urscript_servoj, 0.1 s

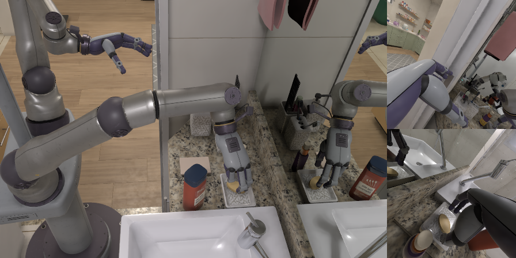R joints -4 46 47 120 -85 -88, 634 -342 83, 7 -5 -100, 10 -99 6, 65, tips 16 10 137, 26 92 138, 6 92 138, -11 30 88. L joints -59 -3 133 79 -58 0, 379 42 263, 69 -63 -36, -71 -69 -14, 106, tips 17 12 136, 28 -115 137, 5 -116 138, -18 -116 134. Camera 353 -892 883, 17 68 -71, 98 -20 5
servoj([-0.0646, 0.8092, 0.8223, 2.0868, -1.4804, -1.5278]) # right
rq_move(98) # right
set_thumb([0.016, 0.010, 0.137]) # right
set_index([0.026, 0.092, 0.138]) # right
set_middle([0.006, 0.092, 0.138]) # right
set_ring([-0.011, 0.030, 0.088]) # right
servoj([-1.0258, -0.0496, 2.3200, 1.3780, -1.0036, -0.0069]) # left
rq_move(0) # left
set_thumb([0.017, 0.012, 0.136]) # left
set_index([0.028, -0.115, 0.137]) # left
set_middle([0.005, -0.116, 0.138]) # left
set_ring([-0.018, -0.116, 0.134]) # left

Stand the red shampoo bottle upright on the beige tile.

servoj([-0.1467, 0.7990, 0.9138, 2.0205, -1.5629, -1.2461]) # right
rq_move(100) # right
set_middle([0.005, 0.091, 0.138]) # right
